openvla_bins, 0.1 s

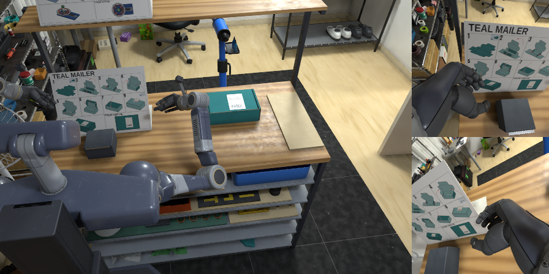R -208 -133 1389, -89 34 29, 11 -45 89, 31, tips 15 24 124, 21 70 126, 4 70 126, -12 70 122, -27 72 109. L -635 -133 1317, 68 54 51, 31 42 -85, 31, tips 15 -24 124, 21 -70 125, 4 -70 125, -13 -71 122, -27 -73 109. Base. Camera 1926, -2 -71 -71

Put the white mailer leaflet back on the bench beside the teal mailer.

127 125 130 128 128 128 82 128 128 128 128 128 128 128 128 128 128 128 128 128 128 128 123 127 130 128 128 128 81 128 128 128 128 128 128 128 128 128 128 128 128 128 128 128 128 128 128
